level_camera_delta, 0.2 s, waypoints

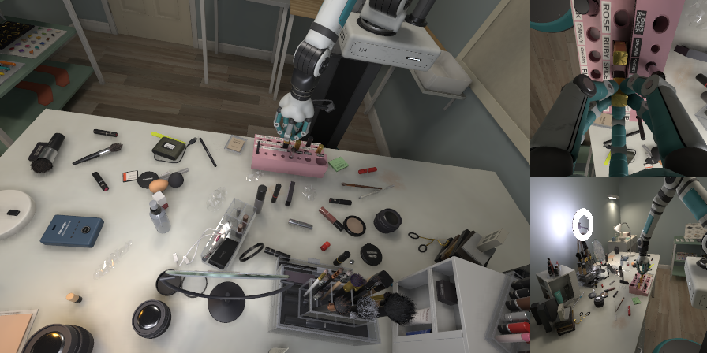R 157 539 580, 0 100 0, -81 0 -59, 15, tips 0 -15 146, 15 -4 146, 10 13 147, -9 12 146, -15 -4 146. Base. Camera 661, 12 80 59, 99 -14 0

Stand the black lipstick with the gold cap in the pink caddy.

R499508501500501500485t500512493i485503491m489486490r510488492l512505493 B500500500
